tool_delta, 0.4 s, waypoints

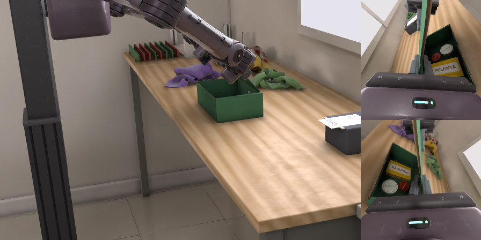R 155 431 1766, 7 36 93, 75 -64 19, 8. L 121 432 1907, 47 37 -80, -76 63 -16, 10. Base. Camera 585, -2 31 95, 100 7 0

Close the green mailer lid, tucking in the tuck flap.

R500494501496500496492 L498511494508500509516 B500500500
